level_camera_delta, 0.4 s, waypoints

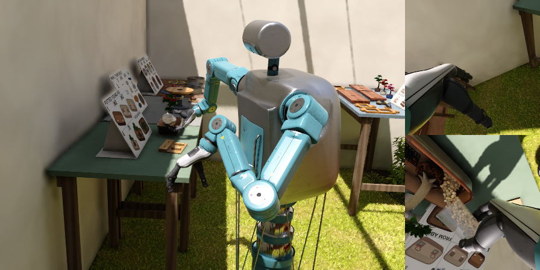R -152 571 2067, -99 -14 -6, -11 94 -33, 52, tips 16 12 124, 21 79 125, 4 79 125. L -27 557 1218, 0 100 0, 96 0 29, 96, tips 15 12 123, 21 -106 124, 4 -106 125. Base. Camera 678, 1 30 95, 100 -4 0

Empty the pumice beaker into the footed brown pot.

R491496506490501500486t500510499i500494499m500496499 L500500500500500500500 B500500500
